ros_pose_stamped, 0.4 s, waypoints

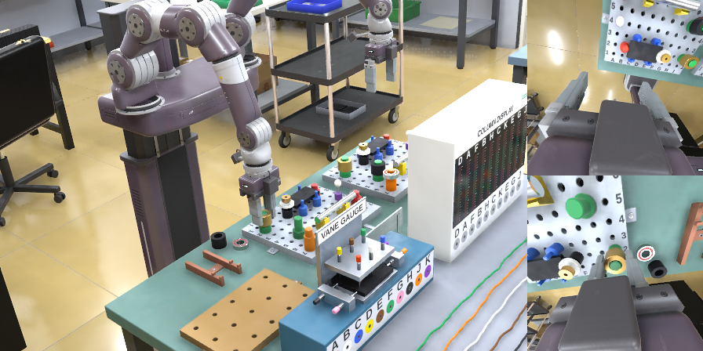R 441 -155 63, 0 1 -100, -1 -100 -1, 36. L 404 423 215, 0 0 -100, 0 -100 0, 94. Base. Camera 1440 -1141 892, -63 63 -46, 74 67 -10
right_pose: {position: {x: 0.4408, y: -0.1546, z: 0.0632}, orientation: {x: -1.000, y: 0.003, z: 0.002, w: 0.007}}
right_gripper: {position: 0.0364}
left_pose: {position: {x: 0.4036, y: 0.4234, z: 0.2154}, orientation: {x: 1.000, y: 0.000, z: -0.001, w: 0.001}}
left_gripper: {position: 0.0940}
base: {forward: 0.0000, left: 0.0000, turn_left: 0.000}

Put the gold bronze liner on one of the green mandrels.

right_pose: {position: {x: 0.4409, y: -0.1545, z: 0.0578}, orientation: {x: -1.000, y: 0.002, z: -0.001, w: 0.002}}
right_gripper: {position: 0.0464}
left_pose: {position: {x: 0.4034, y: 0.4230, z: 0.2156}, orientation: {x: 1.000, y: 0.000, z: 0.000, w: 0.000}}
base: {forward: -0.0002, left: 0.0002, turn_left: 0.000}
